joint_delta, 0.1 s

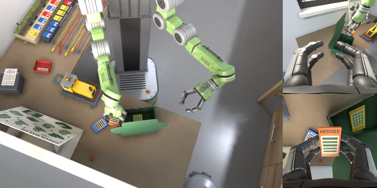R joints -9 -1 76 32 43 -126 -16, 574 -124 939, 10 0 -99, 35 94 3, 50, tips 18 -32 146, 18 34 146, -18 33 146, -18 -33 146. L joints 31 -4 96 11 103 -119 51, 588 243 1093, 44 -76 -47, -87 -50 0, 34, tips 19 25 147, 18 -25 146, -18 -25 147, -18 25 146. Torso joints 726. Base. Camera 991 -36 2281, -38 5 -92, 8 100 2

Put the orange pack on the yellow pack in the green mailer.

R438536463492487516446485t500511498i500484497m500484496r500517496 L500500500500501500500499i500500500m500500500r500499500 B500500500
